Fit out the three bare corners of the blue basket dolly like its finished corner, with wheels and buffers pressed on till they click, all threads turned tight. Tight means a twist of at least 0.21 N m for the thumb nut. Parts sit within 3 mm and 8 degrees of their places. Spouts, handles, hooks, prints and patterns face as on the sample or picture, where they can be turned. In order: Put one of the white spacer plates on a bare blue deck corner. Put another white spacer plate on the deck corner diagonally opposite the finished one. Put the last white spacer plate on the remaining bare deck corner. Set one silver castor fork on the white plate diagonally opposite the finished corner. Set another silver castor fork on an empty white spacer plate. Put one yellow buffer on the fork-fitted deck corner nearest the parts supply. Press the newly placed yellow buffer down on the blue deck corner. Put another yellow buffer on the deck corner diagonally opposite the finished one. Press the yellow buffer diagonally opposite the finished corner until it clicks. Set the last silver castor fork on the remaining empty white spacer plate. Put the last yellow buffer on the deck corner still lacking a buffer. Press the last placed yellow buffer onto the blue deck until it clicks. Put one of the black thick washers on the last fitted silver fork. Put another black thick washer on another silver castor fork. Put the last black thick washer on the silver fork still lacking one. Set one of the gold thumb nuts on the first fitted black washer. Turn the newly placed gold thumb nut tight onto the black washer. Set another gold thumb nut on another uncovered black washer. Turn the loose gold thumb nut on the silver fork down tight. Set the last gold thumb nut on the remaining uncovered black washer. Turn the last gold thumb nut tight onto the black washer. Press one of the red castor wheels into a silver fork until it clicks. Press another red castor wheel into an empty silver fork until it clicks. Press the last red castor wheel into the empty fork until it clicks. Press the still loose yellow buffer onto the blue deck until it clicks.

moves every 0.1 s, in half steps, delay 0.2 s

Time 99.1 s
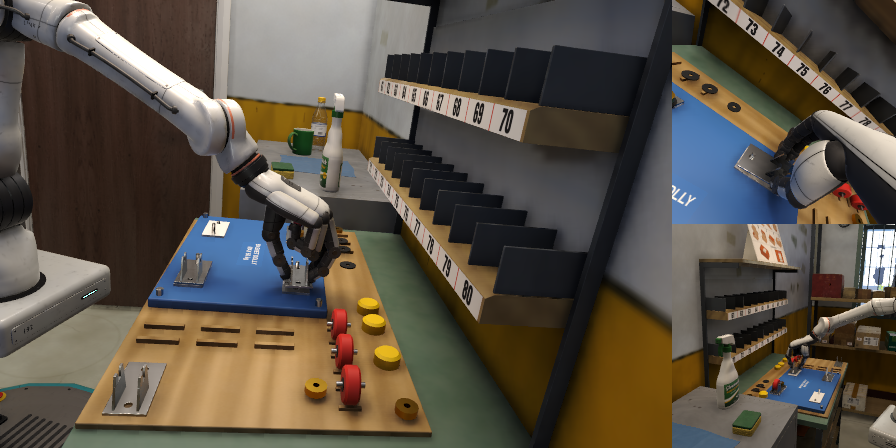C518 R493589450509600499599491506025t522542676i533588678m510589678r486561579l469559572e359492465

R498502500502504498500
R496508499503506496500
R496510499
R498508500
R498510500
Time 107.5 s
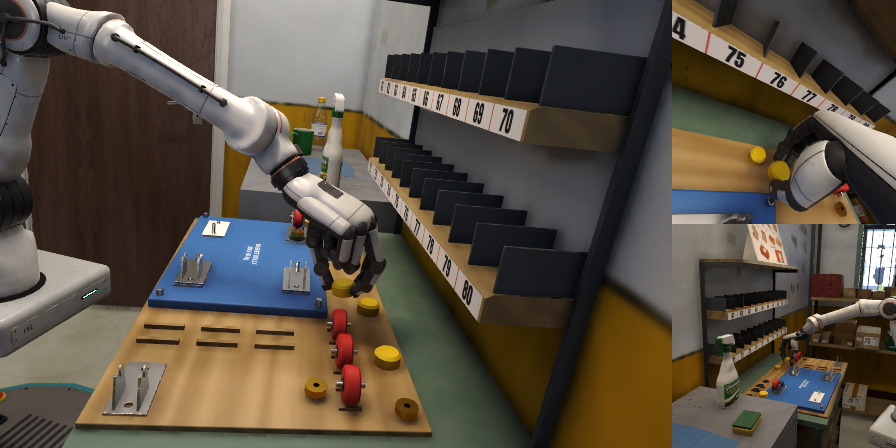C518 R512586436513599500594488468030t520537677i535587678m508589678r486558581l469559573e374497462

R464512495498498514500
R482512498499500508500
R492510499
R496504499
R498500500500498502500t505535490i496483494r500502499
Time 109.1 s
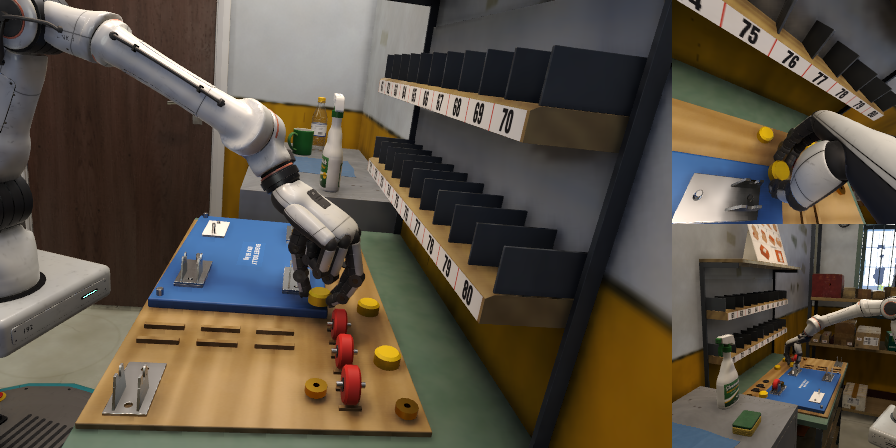C518 R504592436502600499595498468030t520536677i534587678m508589678r486562579l469560572e372496463

R498500500
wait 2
Rt504527493i498486496m500488496
Rt501509499i499495499m500496499
Rt500499500i500501500m500501500
Rt500499500i500501500
Rt500499500i500502500m500502500
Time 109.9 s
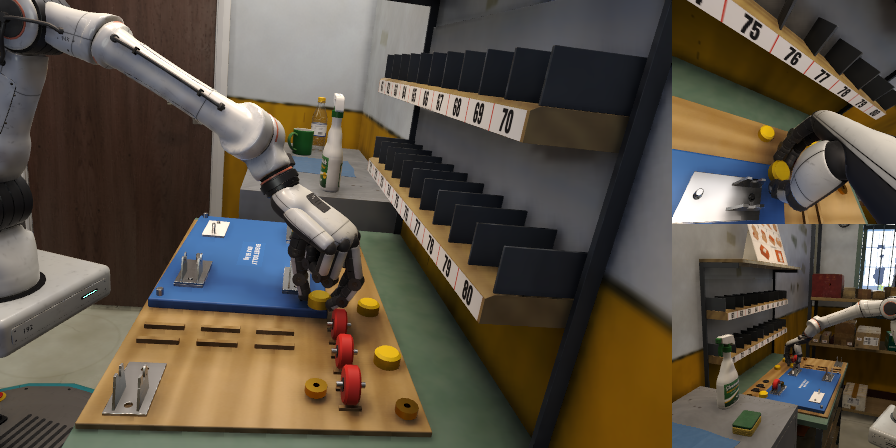C518 R504593436502600499595497468031t520535677i534587679m508589678r486562579l469560572e373497463

Rt500499500i500502500m500502500
Rt501496499i499507499m500507499r500499502l500499502
Rt501493499i500511499m500510499
Rm501508500r500497508l501497507
Rt501496499i500505500r500498505l501498504
R498496500t501499500m501500500r500498509l501498508
R498486500t501501500r500499507
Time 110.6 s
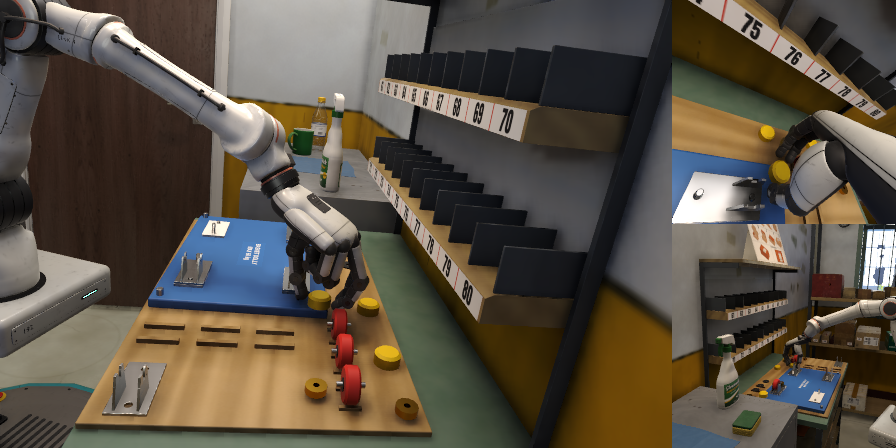C518 R504593436502600499595497468050t521528676i534600678m509600678r486559584l469557577e373497463

R498474500t500504501r500499507l501499506
R492466501t500505500r500500503
R484468502r500500501
R467478508501498504500t500502500
R456494510
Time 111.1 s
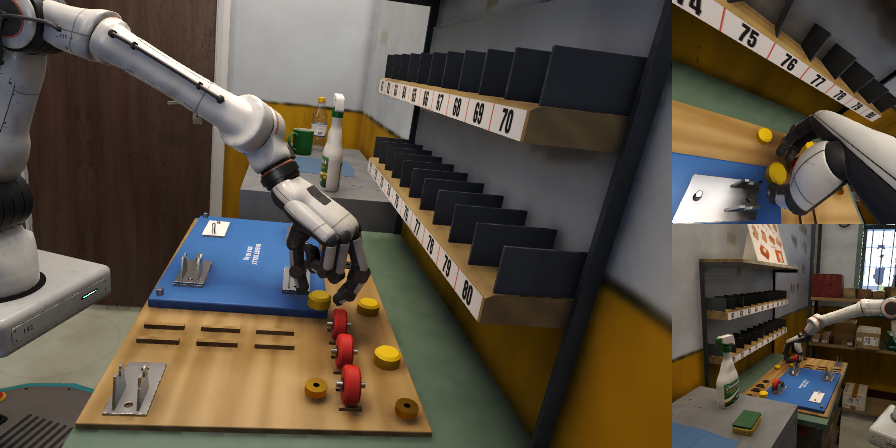C518 R503588436502600499595497468047t522532676i534600678m509600678r486557594l470555584e370495463

R465506507501500504500
R479514505
R492516503
R496516499
R496520499
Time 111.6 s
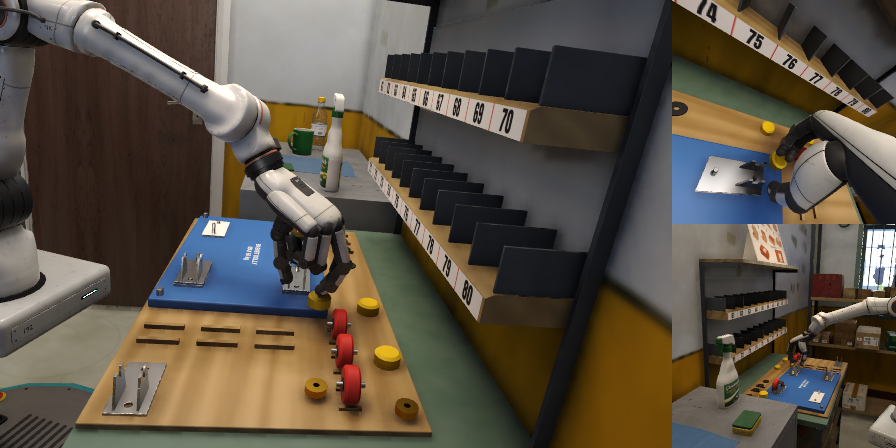C518 R496588438500600500595500469046t522533677i534600678m509600678r486557594l470555585e365494464

R496526499
R496530499i500501501
R494532501m499502501
R494532501i500503502m499503502
hold
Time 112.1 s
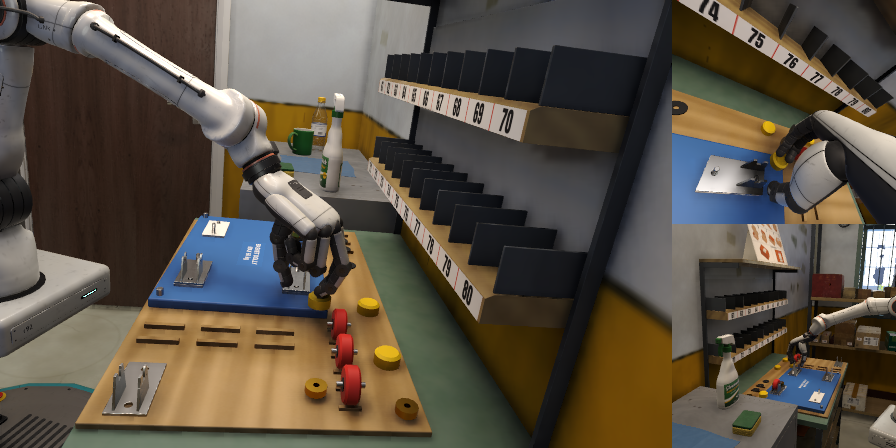C518 R496589438503600499595497469044t522533677i533598677m509598676r486557594l470555585e365494464

Ri501504502m500504503
Rm500505503
R494530499t500498500i502508501m500508503
R494516499t500496500i502511501m500510502
R494502499i502511501m500511502
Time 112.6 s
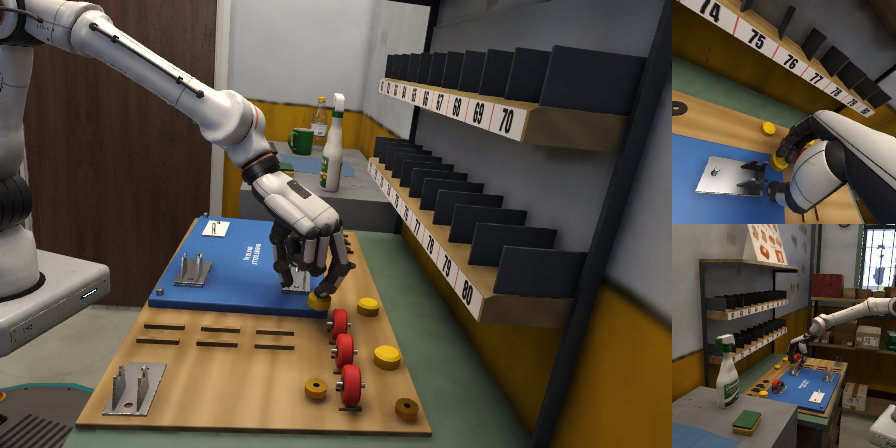C518 R496589438504600499595496469044t522533677i533598678m509598677r486557594l470555585e364494464

R498494500i502511501m500510502
R502486498t500499500m500507502
R505482495502504502500i500501500
R508480489502508500500i499495499m500496499
R515482482502512498500i499494499m500494498
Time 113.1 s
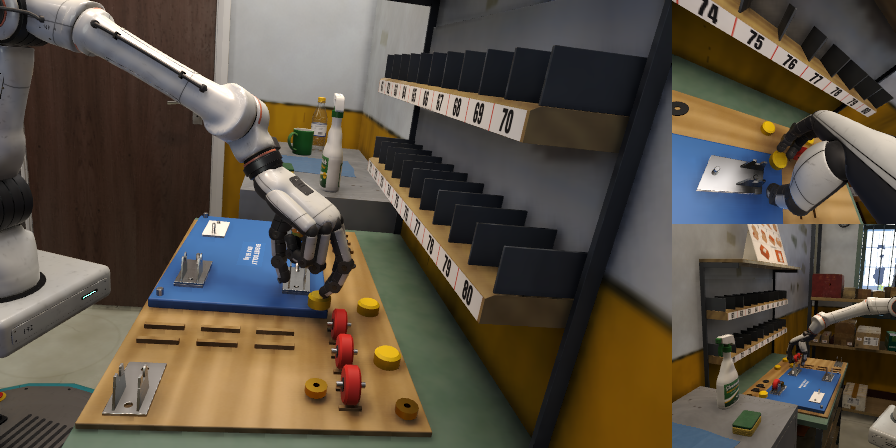C518 R496587438500600500595500468060t522529677i535610679m509610680r486557594l470555585e365494464

R526482473504520497500
R546480458507530495500i499498500
R562480444507540493500
R569486439505544491500
R567490440505540491500
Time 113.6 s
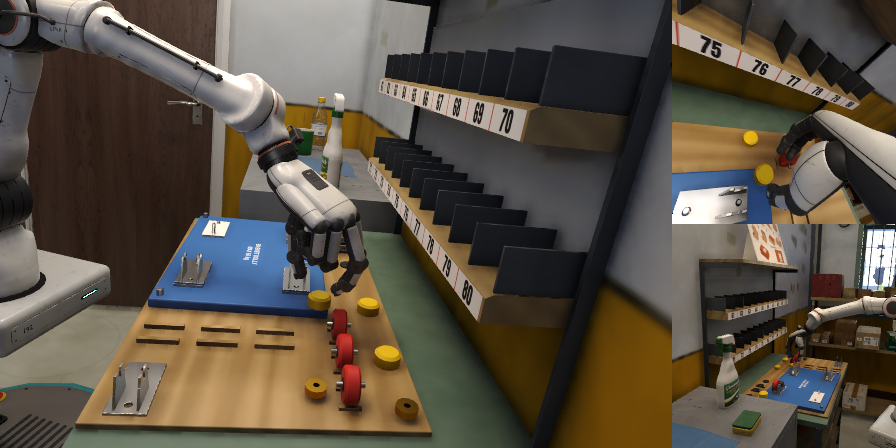C518 R504582430503600504587499450055t521528677i534604678m509605678r486557594l470555585e370496463

R556496447503534490500
R545502452501528492500
R536508458499522492500
R532514458499518492500
R529520462499512494500
